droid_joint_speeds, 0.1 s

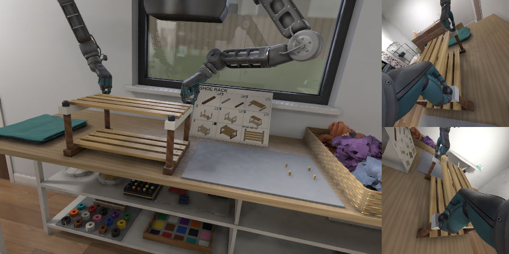R joints -3 100 -98 120 -124 -29 141, 6 -379 222, 0 1 -100, 45 89 1, 11, tips 15 29 124, 15 64 125, 7 45 62, -10 43 55. L joints 23 44 -126 133 -36 -62 62, 4 43 223, -1 -1 -100, -45 89 -1, 10, tips 15 -30 124, 15 -66 125, 7 -45 63, -10 -43 56. Torso joints 709. Base. Camera 986 254 426, -93 -18 -31, -22 97 8

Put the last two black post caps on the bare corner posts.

[0.00, 0.00, 0.00, 0.00, 0.00, 0.00, 0.00, 0.85, -0.002, -0.024, 0.001, -0.001, 0.024, 0.001, 0.000, 0.000, 0.000, 0.000, 0.000, 0.000, 0.00, 0.00, 0.00, 0.00, 0.00, 0.00, 0.00, 0.86, -0.001, 0.025, 0.001, -0.001, -0.024, 0.002, 0.000, 0.000, 0.000, 0.000, 0.000, 0.000, 0.000, 0.000, 0.000, 0.00]
